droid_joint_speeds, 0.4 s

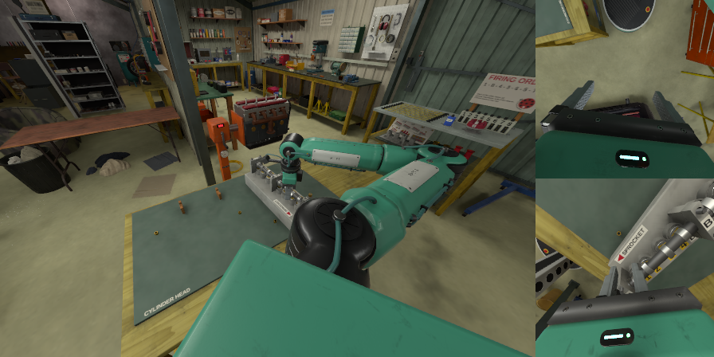R joints 94 125 -98 129 -95 88 -14, 230 -584 183, 0 0 -100, 30 -95 0, 27. L joints 159 55 -115 110 -43 109 -91, 378 296 575, -1 0 -100, -57 82 1, 110. Torso joints 726. Base. Head -66 38. Camera 88 -79 670, 32 -71 -62, -91 -41 0

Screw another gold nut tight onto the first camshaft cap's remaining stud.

[-0.02, -0.15, -0.21, -0.02, -0.13, -0.19, -0.55, 0.76, 0.00, 0.00, 0.00, 0.00, 0.00, 0.00, 0.00, 0.00, 0.002, 0.000, 0.000, 0.000, 0.00, 0.00]
